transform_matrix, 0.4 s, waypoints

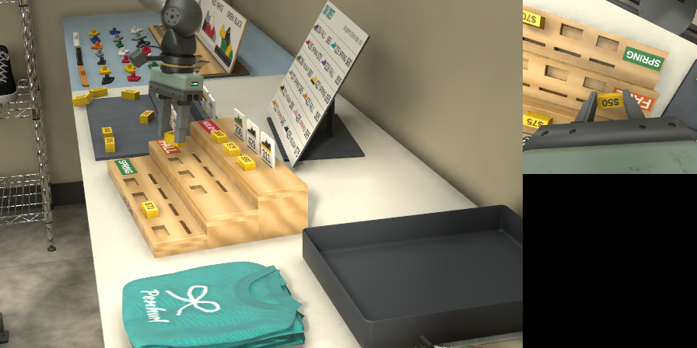R 585 -204 99, -15 -8 -99, -47 88 0, 43. Base. Camera 403 -1795 612, 20 91 -35, 97 -23 -2
matrix: -0.868 -0.473 -0.150 0.585 -0.466 0.881 -0.080 -0.204 0.170 0.000 -0.985 0.099; gripper: 0.043
base: 0.000 0.000 0.000

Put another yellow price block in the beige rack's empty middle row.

matrix: -0.967 -0.192 -0.168 0.581 -0.190 0.981 -0.032 -0.233 0.171 0.001 -0.985 0.094; gripper: 0.037
